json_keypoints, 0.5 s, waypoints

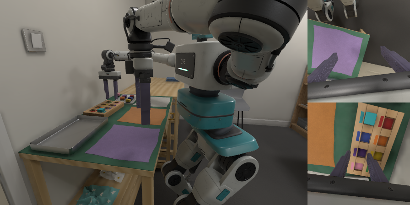R 483 -345 95, 1 1 -100, 91 -41 0, 48. L 350 175 183, 0 0 -100, 0 100 0, 128. Base. Camera 403 622 357, -19 -93 -31, -98 20 -1
{"right": {"points": [482.5, -346.1, 215.0, 451.9, -331.3, 94.9, 514.3, -359.6, 95.1]}, "left": {"points": [349.8, 175.0, 302.9, 349.8, 248.9, 182.8, 349.8, 100.9, 183.0]}, "base": [0.0, 0.0, 0.000]}

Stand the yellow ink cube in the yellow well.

{"right": {"points": [385.3, -485.6, 203.4, 353.0, -474.5, 83.4, 417.9, -496.6, 83.5]}, "left": {"points": [349.7, 174.9, 302.6, 349.7, 248.9, 182.6, 349.8, 100.9, 182.6]}, "base": [-0.1, 0.0, 0.000]}
